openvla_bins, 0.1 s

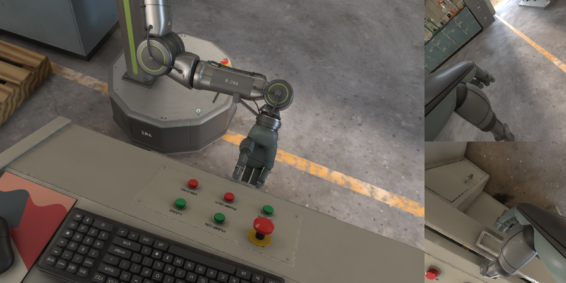R 56 104 939, -41 74 -54, -5 57 82, 84, tips 18 5 148, 25 107 149, 5 106 149, -15 108 145, -33 109 129. L 555 -766 1426, -6 59 81, -93 -32 17, 114, tips 18 13 147, 25 -124 148, 5 -125 149, -15 -125 145, -33 -123 122. Camera 835, 6 -59 -81

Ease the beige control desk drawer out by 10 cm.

128 128 128 128 128 128 187 128 128 128 128 128 128 128 128 128 128 128 128 128 128 128 128 128 128 128 128 128 255 128 128 128 128 128 128 128 128 128 128 128 128 128 128 128
